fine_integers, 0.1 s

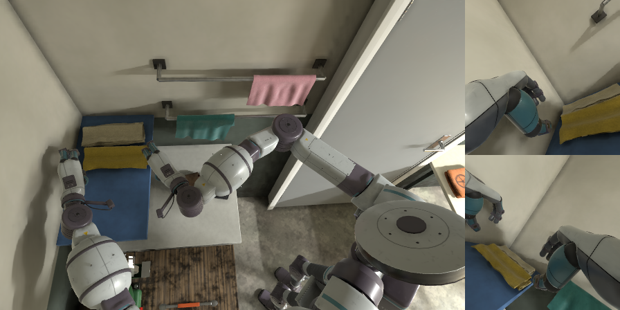R 818 215 1293, 71 -16 -68, 66 -16 73, 50, tips 21 23 153, 29 93 154, 6 93 155. L 988 409 1298, 66 -28 -69, -63 28 -72, 49, tips 21 -23 153, 30 -93 154, 6 -93 154. Base. Camera 329 433 2227, 27 -41 -87, -75 -66 8
81838,21525,129303,19023,14998,6664,4964,2140,2301,15313,2946,9302,15438,568,9309,15455,98813,40929,129778,-13971,21311,-9053,4923,2130,-2318,15303,3009,-9273,15397,564,-9289,15430,0,0,0

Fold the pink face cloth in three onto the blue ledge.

81605,21353,130029,18847,14902,6718,5004,2152,2272,15314,2942,9309,15435,573,9346,15450,98386,40503,130814,-13898,21123,-9370,4950,2142,-2249,15302,3006,-9280,15393,568,-9295,15425,-10,-4,0
